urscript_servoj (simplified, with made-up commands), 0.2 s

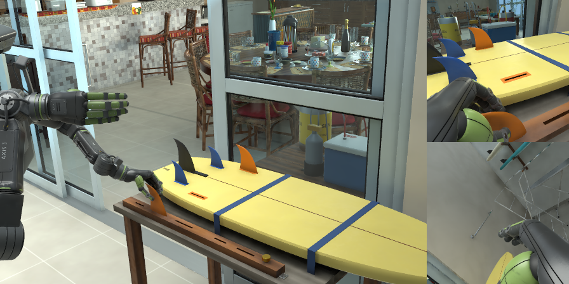R joints 36 59 23 142 48 -90 114, 409 -336 1355, 85 51 -13, 52 -85 10, 96, tips 15 -12 123, 21 106 124, 4 106 125, -13 107 122, -28 104 102. L joints 40 57 -81 113 -14 -54 135, 489 205 837, 44 -41 -80, -83 -51 -19, 20, tips 15 -29 125, 21 -65 125, 4 -64 125, -13 -65 122, -28 -67 109. Torso joints 463. Base. Camera 501 -1487 1630, 12 94 -33, 99 -14 -5
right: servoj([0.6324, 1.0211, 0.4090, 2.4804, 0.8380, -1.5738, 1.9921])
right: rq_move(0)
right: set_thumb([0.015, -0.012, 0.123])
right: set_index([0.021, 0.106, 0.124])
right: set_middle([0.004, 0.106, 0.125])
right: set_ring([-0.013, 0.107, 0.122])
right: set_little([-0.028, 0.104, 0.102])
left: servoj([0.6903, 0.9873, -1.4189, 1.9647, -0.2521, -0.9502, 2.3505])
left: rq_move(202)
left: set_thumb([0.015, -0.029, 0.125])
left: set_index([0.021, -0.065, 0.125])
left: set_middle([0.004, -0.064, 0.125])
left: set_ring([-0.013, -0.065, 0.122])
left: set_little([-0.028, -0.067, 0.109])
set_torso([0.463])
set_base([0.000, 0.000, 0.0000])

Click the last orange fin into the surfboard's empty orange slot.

left: servoj([0.6757, 0.9825, -1.4177, 1.9442, -0.2675, -0.9273, 2.3636])
left: rq_move(223)
left: set_thumb([0.015, -0.034, 0.125])
left: set_index([0.021, -0.060, 0.125])
left: set_middle([0.004, -0.059, 0.125])
left: set_ring([-0.013, -0.060, 0.122])
left: set_little([-0.028, -0.062, 0.109])
